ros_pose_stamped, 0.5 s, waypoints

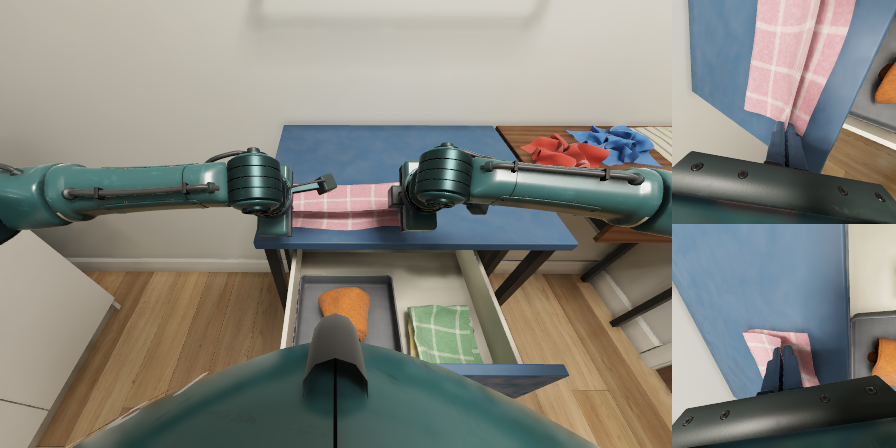R 500 -133 204, 57 0 -82, -82 1 -57, 2. L 490 94 205, 58 -1 -81, -81 0 -58, 2. Base. Head 0 48. Camera 108 0 592, 67 0 -74, 0 -100 0
right_pose: {position: {x: 0.5001, y: -0.1332, z: 0.2041}, orientation: {x: -0.672, y: 0.676, z: -0.213, w: 0.213}}
right_gripper: {position: 0.0020}
left_pose: {position: {x: 0.4900, y: 0.0940, z: 0.2054}, orientation: {x: -0.672, y: 0.675, z: -0.220, w: 0.211}}
left_gripper: {position: 0.0017}
base: {forward: 0.0000, left: 0.0000, turn_left: 0.000}
head: {pan: -0.002, tilt: 0.838}

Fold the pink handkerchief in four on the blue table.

right_pose: {position: {x: 0.4929, y: -0.1331, z: 0.2052}, orientation: {x: -0.672, y: 0.676, z: -0.213, w: 0.213}}
right_gripper: {position: 0.0300}
left_pose: {position: {x: 0.4828, y: 0.0941, z: 0.2060}, orientation: {x: -0.672, y: 0.675, z: -0.221, w: 0.211}}
left_gripper: {position: 0.0297}
base: {forward: 0.0000, left: -0.0002, turn_left: 0.000}
head: {pan: -0.002, tilt: 0.837}
